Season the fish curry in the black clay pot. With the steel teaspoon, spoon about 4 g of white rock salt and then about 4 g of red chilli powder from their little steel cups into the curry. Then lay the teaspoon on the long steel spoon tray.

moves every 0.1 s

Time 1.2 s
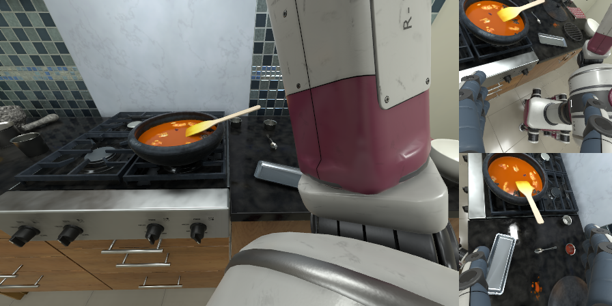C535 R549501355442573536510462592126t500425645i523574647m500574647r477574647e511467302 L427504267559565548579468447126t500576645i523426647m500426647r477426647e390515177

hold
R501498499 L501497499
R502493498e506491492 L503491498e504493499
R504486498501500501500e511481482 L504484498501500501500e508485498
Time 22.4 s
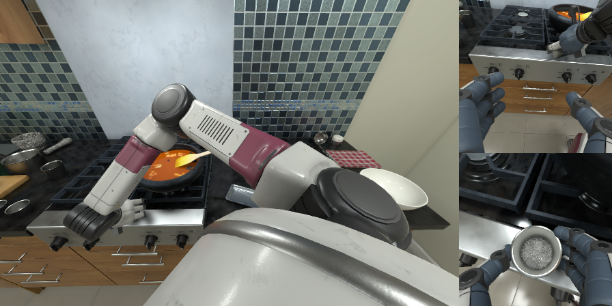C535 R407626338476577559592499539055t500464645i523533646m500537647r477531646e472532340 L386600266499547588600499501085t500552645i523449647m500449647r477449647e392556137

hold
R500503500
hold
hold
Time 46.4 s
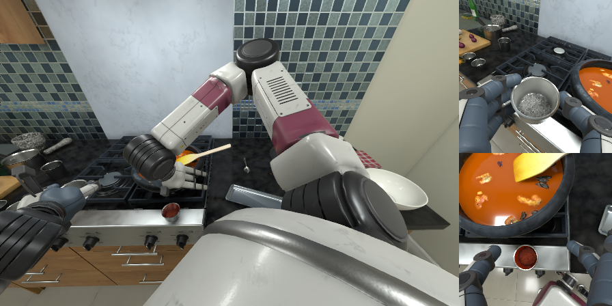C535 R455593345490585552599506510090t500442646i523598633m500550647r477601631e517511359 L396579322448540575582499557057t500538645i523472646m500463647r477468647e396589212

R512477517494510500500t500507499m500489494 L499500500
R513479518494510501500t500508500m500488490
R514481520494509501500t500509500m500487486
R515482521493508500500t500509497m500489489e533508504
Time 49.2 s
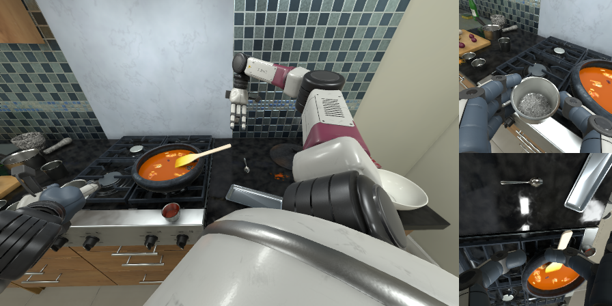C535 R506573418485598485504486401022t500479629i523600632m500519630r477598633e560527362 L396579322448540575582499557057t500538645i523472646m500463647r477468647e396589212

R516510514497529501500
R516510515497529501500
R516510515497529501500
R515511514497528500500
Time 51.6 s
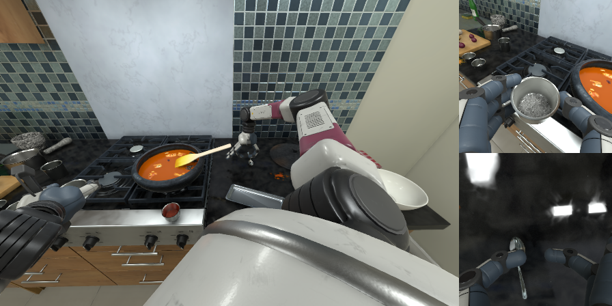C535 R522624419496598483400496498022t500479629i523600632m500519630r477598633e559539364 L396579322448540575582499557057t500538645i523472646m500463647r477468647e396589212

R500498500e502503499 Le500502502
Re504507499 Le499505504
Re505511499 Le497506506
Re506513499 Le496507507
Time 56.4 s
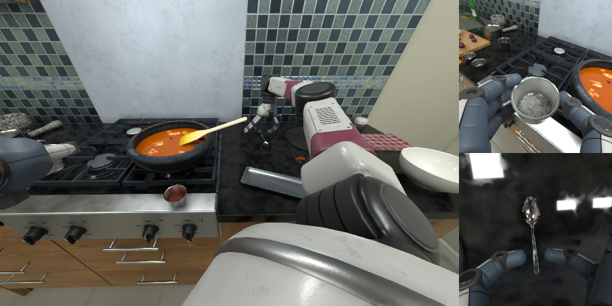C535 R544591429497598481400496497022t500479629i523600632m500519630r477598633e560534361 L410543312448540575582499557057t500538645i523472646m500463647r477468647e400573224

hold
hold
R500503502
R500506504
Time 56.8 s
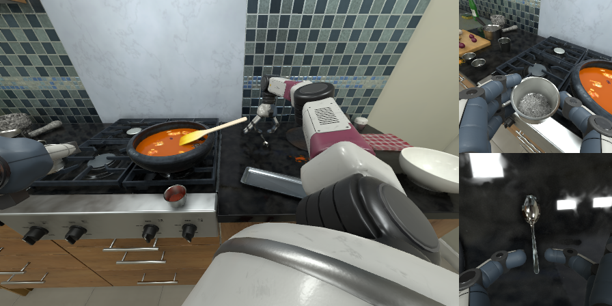C535 R544592429497598481400496497022t500479629i523600632m500519630r477598633e559534361 L410543312448540575582499557057t500538645i523472646m500463647r477468647e400573224

R500511506501500499500
R500515508
R500517508
R499516506501500500500
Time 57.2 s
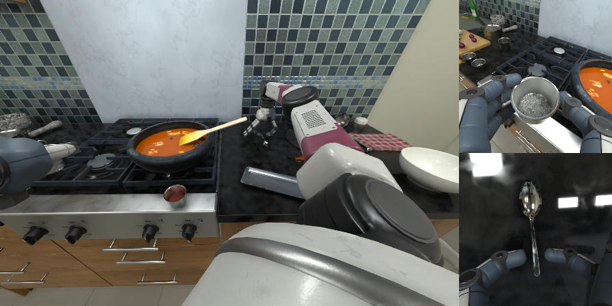C535 R544598432498598482400497497022t500479629i523600632m500519630r477598633e552538363 L410543312448540575582499557057t500538645i523472646m500463647r477468647e400573224

R499512503
R501508501
R501506500
R500504501
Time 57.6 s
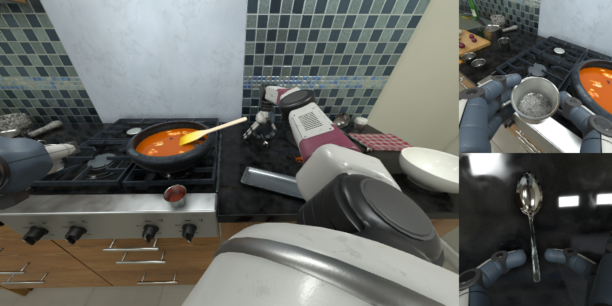C535 R544602433497598482400497497022t500479629i523600632m500519630r477598633e551540364 L410543312448540575582499557057t500538645i523472646m500463647r477468647e400573224

hold
Rr500505495
hold
Rr500506494
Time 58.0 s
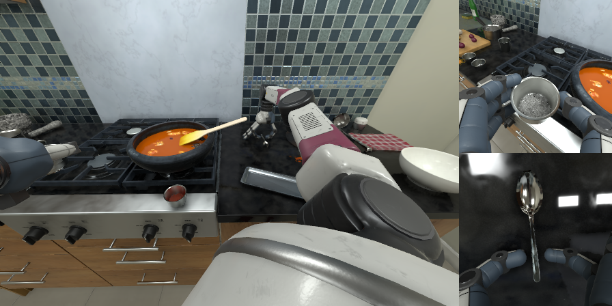C535 R544602433497598483400497497022t500479629i523600632m500519630r477599633e551540364 L410543312448540575582499557057t500538645i523472646m500463647r477468647e400573224

Rt500504500i500503497m500496500r500505495
Rt500505500m500495500r500504496
Rm500495500r500503497
Rt500504500i500503497m500495500
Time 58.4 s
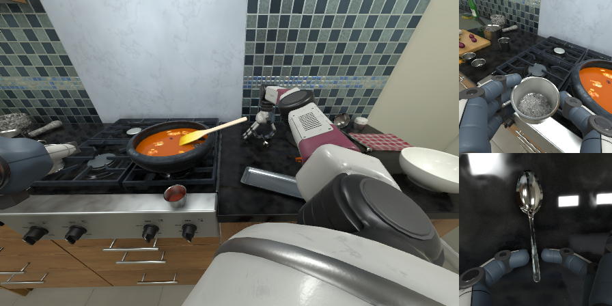C535 R544602433497598483400497497013t500483629i523599632m500514630r477599632e551540364 L410543312448540575582499557057t500538645i523472646m500463647r477468647e400573224

Rt500503500m500495500
Rt500503500m500495500
Rt500504500m500495500
Rt500504500m500495500
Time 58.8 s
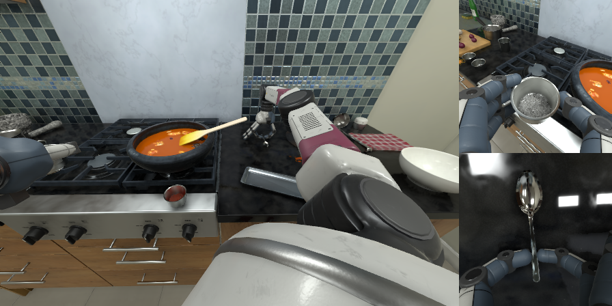C535 R544602433497598483400497497004t500487629i523599632m500509631r477599632e551540364 L410543312448540575582499557057t500538645i523472646m500463647r477468647e400573224

Rt500504500m500495500
Rt500500499m500498499
Rt500502497i500502498m500495496r500502499
Ri500500499r500500499
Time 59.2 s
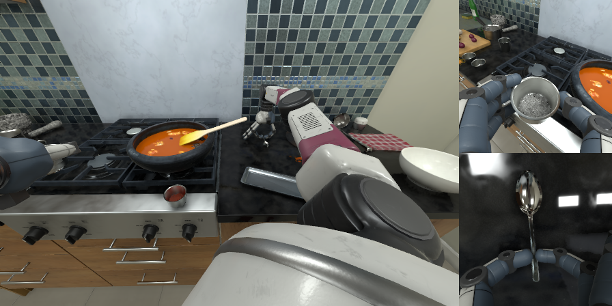C535 R544602433497598483400497497002t500487629i523598633m500507630r477600632e551540364 L410543312448540575582499557057t500538645i523472646m500463647r477468647e400573224

Rt500504498i500499501m500494497r500499501
R500501500m500495498r500496503
Ri500501499r500494505
Rr500496503
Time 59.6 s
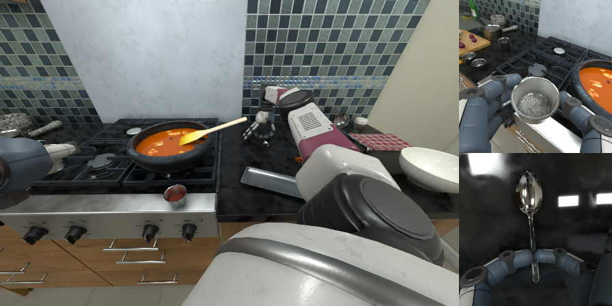C535 R544602433497598483400497497002t500488629i523597634m500507630r477599633e551540364 L410543312448540575582499557057t500538645i523472646m500463647r477468647e400573224

Rr500495504
Ri500498501
Ri500497502
Ri500496503r500496503
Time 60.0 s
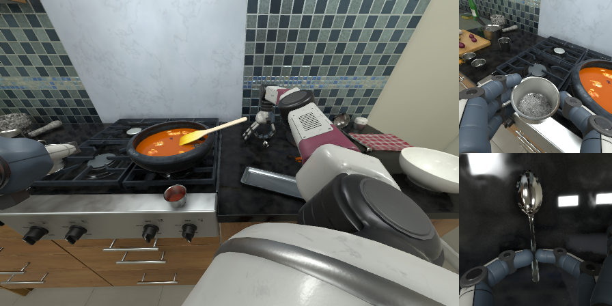C535 R544602433497598483400496497002t500488629i523594636m500507630r477598633e551540364 L410543312448540575582499557057t500538645i523472646m500463647r477468647e400573224

hold
hold
hold
hold
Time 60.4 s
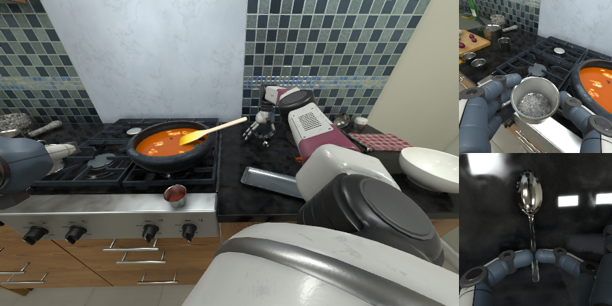C535 R544602433497598483400496497002t500488629i523592637m500507630r477598633e551540364 L410543312448540575582499557057t500538645i523472646m500463647r477468647e400573224

hold
hold
hold
R500500500
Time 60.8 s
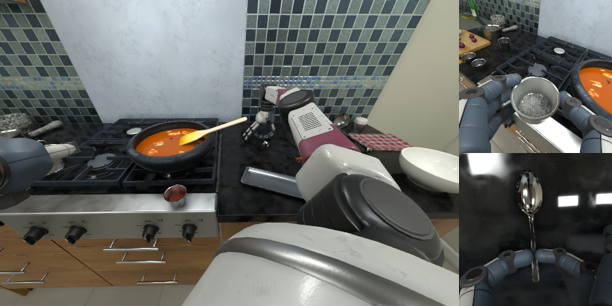C535 R544602433497598483400496497002t500488629i523592637m500507630r477598633e551540364 L410543312448540575582499557057t500538645i523472646m500463647r477468647e400573224

R500499500
R501496500
R501493500i500499500m500495497r500496503
R500490500
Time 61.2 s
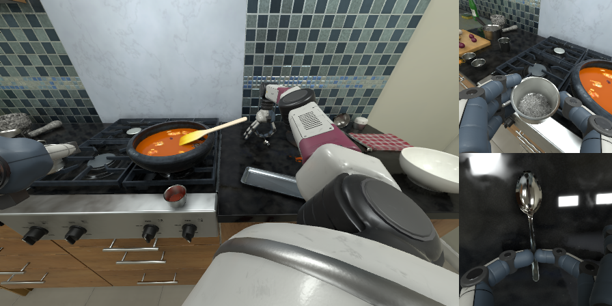C535 R544599433497598483400497497000t500489629i523591638m500506630r477594636e551539363 L410543312448540575582499557057t500538645i523472646m500463647r477468647e400573224

R499487499r500497502
R500483499
R500479500
R500482500
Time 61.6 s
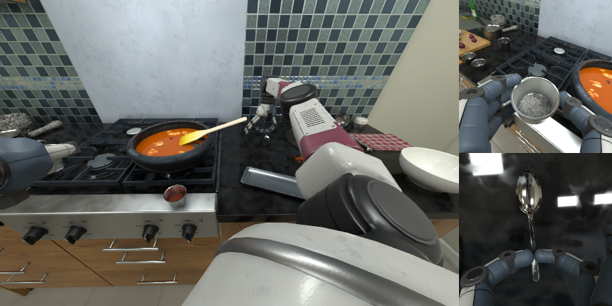C535 R544592433497598483400497497000t500489629i523591637m500506630r477592637e550536363 L410543312448540575582499557057t500538645i523472646m500463647r477468647e400573224

R499487500
hold
R500498500
hold
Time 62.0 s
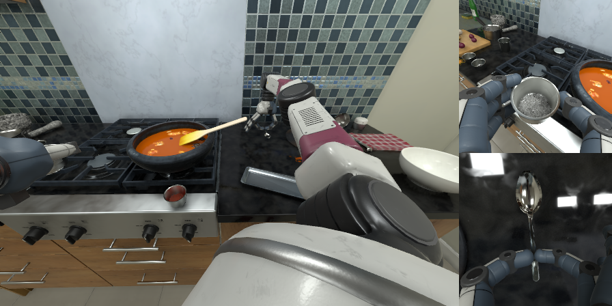C535 R544589433498598483400497497000t500489629i523591637m500506630r477592637e549535363 L410543312448540575582499557057t500538645i523472646m500463647r477468647e400573224

hold
R495495499501497500500
R490487498502493500500
R481475496503487501500
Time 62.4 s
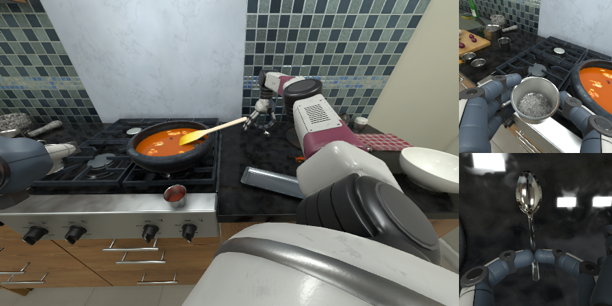C535 R541586432499599484401497490000t500489629i523591637m500506630r477592637e552533363 L410543312448540575582499557057t500538645i523472646m500463647r477468647e400573224

R473466495504482502500
R473467495505482502500
R478473495504485501500
R481476496503487501500
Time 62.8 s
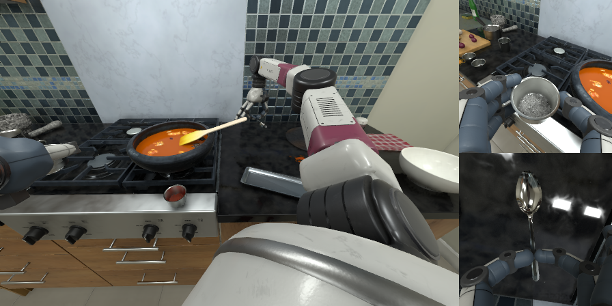C535 R531573430500600491406496465000t500489629i523591637m500506630r477592637e555526361 L410543312448540575582499557057t500538645i523472646m500463647r477468647e400573224

R480475497503486501500
R474468495505482502500
R468462492506477502500
R468461490506475502500
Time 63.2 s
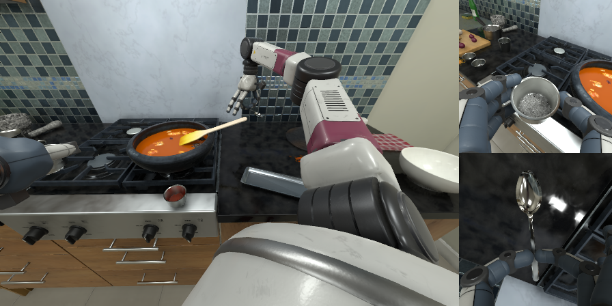C535 R519558428499600498420498439000t500489629i523591637m500506630r477592637e553520359 L410543312448540575582499557057t500538645i523472646m500463647r477468647e400573224

R470464490505474502500
R474469489505474502500
R477473487505474503500
R481478486505474503500
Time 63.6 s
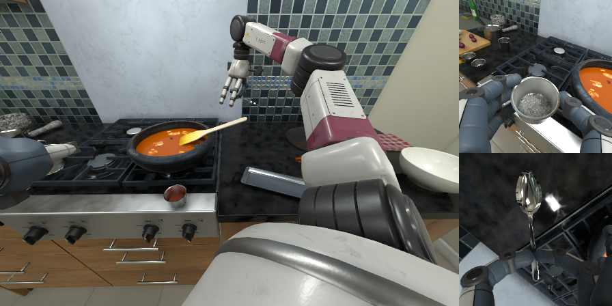C535 R508545423495600505449502414000t500489629i523591637m500506630r477592637e553514358 L410543312448540575582499557057t500538645i523472646m500463647r477468647e400573224

R483482486504473502500
R485486485504473502500
R486488484504472502500
R488488484504472503500 L501500500500500501500
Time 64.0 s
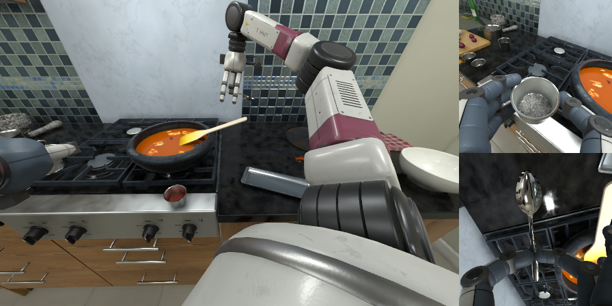C535 R502539416489599508488507401000t500489629i523591637m500506630r477592637e556512356 L410543312448540575582499557057t500538645i523472646m500463647r477468647e400573224

R487487484504472503500 L501501499501500503500e494495494
R487488483504472502500 L501503499502500506500e489492489
R487488483504472502500 L501503499503501509500
R487489481503473502500 L502504499504501511500
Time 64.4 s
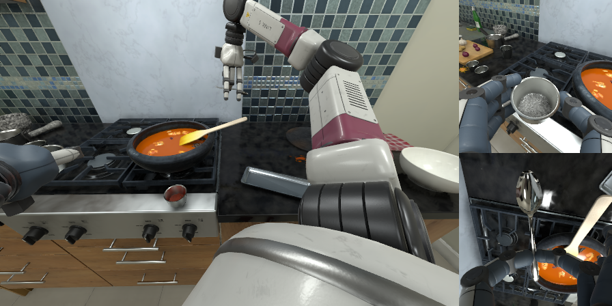C535 R496534409482598509529514405000t500489629i523591637m500506630r477592637e559512356 L410544311444532577582506557057t500538645i523472646m500463647r477468647e397571221

R487491479503473502500 L503505499504501513500
R486493476503473502500 L502505498504502513500
R485494473503474502500 L502505498505502513500
R485496470503474502500 L502505499505501514500
